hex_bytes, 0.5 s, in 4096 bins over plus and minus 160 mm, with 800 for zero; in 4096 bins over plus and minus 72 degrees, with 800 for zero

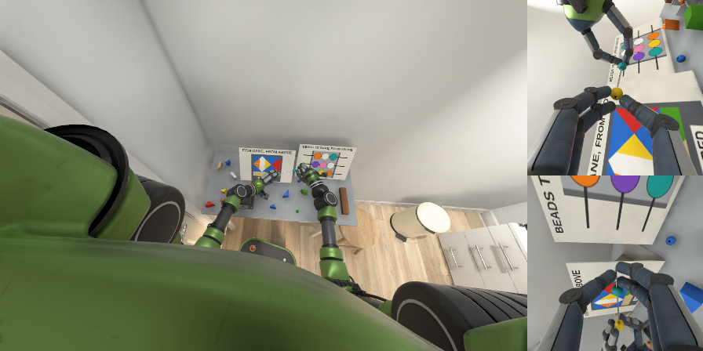R 187 808 429, -28 64 72, 17 77 -62, 0, tips 0 -7 146, 12 10 146, -12 9 146. L 66 806 402, 82 -6 57, 6 100 2, 7, tips 0 14 145, 12 -13 147, -12 -6 145. Base. Camera 957, 0 90 44, 100 0 0

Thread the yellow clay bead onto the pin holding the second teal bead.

800800800800800800FFF80080080080080080080080080082681486F800800800FFF800800800800800800800800800800800800
